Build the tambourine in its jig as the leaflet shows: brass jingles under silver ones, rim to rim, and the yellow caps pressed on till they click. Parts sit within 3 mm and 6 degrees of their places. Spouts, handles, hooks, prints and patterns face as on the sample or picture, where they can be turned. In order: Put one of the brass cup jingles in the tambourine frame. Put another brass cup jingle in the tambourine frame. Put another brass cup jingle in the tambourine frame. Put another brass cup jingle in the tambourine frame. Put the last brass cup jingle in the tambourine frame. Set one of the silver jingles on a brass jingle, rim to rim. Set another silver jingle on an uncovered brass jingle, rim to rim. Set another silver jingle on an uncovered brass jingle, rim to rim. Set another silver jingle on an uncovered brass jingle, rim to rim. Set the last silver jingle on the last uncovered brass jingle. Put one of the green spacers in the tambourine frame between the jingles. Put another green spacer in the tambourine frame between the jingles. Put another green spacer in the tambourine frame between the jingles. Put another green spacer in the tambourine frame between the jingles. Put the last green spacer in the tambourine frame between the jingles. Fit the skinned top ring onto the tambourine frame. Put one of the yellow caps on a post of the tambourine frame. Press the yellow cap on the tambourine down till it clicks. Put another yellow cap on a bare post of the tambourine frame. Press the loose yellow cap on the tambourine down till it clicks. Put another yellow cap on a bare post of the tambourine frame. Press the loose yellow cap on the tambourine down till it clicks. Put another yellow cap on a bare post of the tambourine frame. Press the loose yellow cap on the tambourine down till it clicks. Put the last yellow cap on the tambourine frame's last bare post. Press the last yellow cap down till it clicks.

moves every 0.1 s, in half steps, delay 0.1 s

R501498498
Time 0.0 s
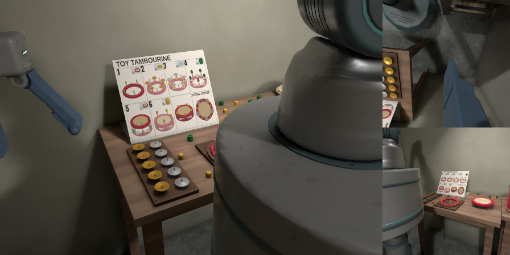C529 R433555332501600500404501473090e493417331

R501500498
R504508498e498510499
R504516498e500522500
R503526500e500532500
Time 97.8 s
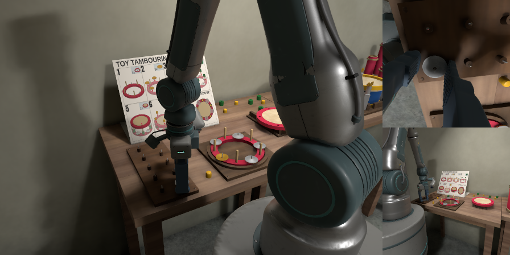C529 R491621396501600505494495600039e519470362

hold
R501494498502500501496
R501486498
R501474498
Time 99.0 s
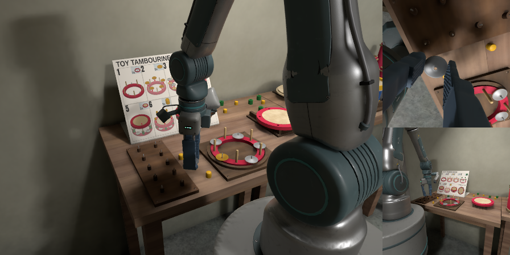C529 R501608404501600504522496598034e531465355

R545498533501534498500
R545502533500534500500
R544506532500534500500
R544512532501534498500
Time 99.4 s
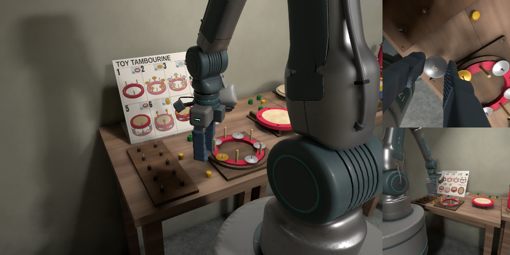C529 R511608411502600503546496589034e534466359

R542516531501534498500
R542518528501532498500
R540520527501530498500
R531518522501522498500
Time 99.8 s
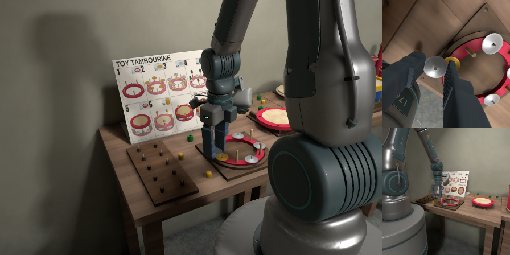C529 R520612418503600503567496574034e535469367

R520512516
R512506507
hold
hold
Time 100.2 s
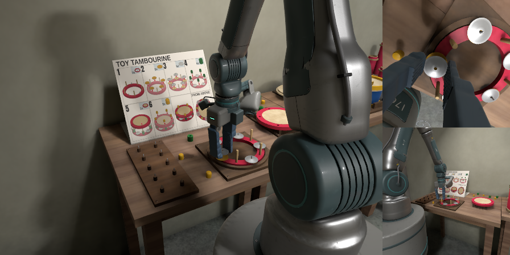C529 R524615421504600503572495570034e536470370

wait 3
R498498499
hold
R498498499500502500500
hold
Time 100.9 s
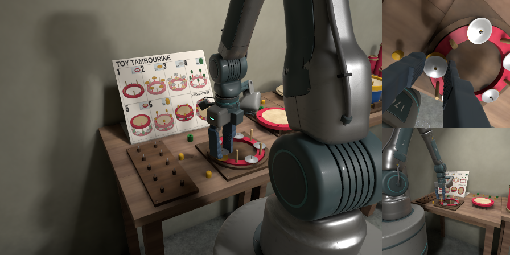C529 R523615421504600503572495570034e535470370

hold
R501504498
R501512498
R501514498
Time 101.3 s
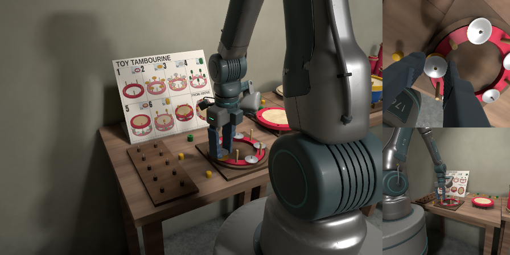C529 R523616421504600503572495569034e535470371

R501512498
R501508498
R500504497
R500502497
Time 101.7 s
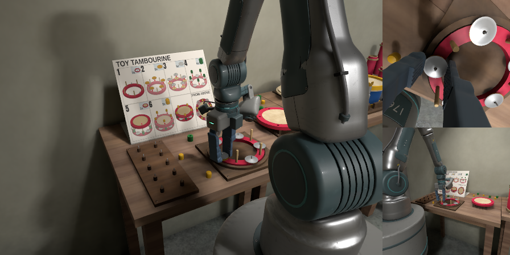C529 R523618421504600503572495569034e534471373

hold
hold
hold
R501496498500500500510
R501496498500500500507
